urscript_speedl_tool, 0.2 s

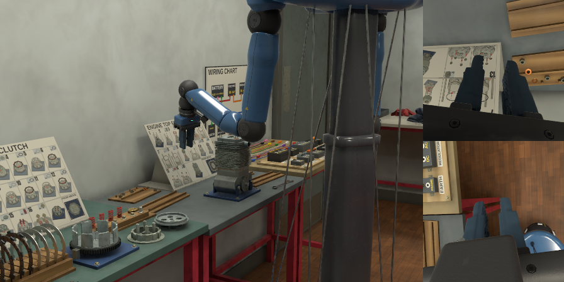R 615 284 2309, 7 86 51, 89 18 -42, 17. L -99 362 2077, -6 97 22, -76 10 -64, 25. Base. Camera 1349, 0 17 99, 100 0 0

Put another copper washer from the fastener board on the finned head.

speedl(in_tool([0.000, 0.000, 0.000, 0.00, 0.00, 0.00]), a=5) # right
rq_move(208) # right
speedl(in_tool([-0.064, 0.065, 0.060, 0.30, 0.00, -1.29]), a=5) # left
rq_move(188) # left
set_base([0.000, 0.000, 0.00])
